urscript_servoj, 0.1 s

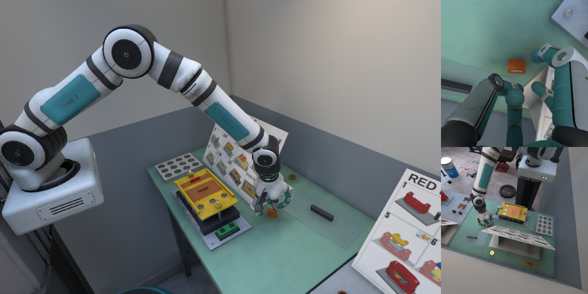R joints 26 52 88 20 33 -110, 642 -230 60, 20 11 -97, 35 92 17, 28, tips 0 9 133, 47 -15 147, 22 30 147, 12 -17 93, -25 -8 147. Torso joints 801. Base. Camera 234 -721 656, 38 78 -49, 87 -48 -10
servoj([0.4514, 0.9113, 1.5428, 0.3423, 0.5798, -1.9245])
rq_move(210)
set_thumb([0.000, 0.009, 0.133])
set_index([0.047, -0.015, 0.147])
set_middle([0.022, 0.030, 0.147])
set_ring([0.012, -0.017, 0.093])
set_little([-0.025, -0.008, 0.147])
set_torso([0.801])
set_base([0.000, 0.000, 0.0000])

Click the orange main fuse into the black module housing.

servoj([0.4519, 0.9182, 1.5389, 0.3431, 0.5766, -1.9226])
rq_move(207)
set_thumb([0.000, 0.011, 0.131])
set_index([0.046, -0.015, 0.147])
set_middle([0.022, 0.030, 0.146])
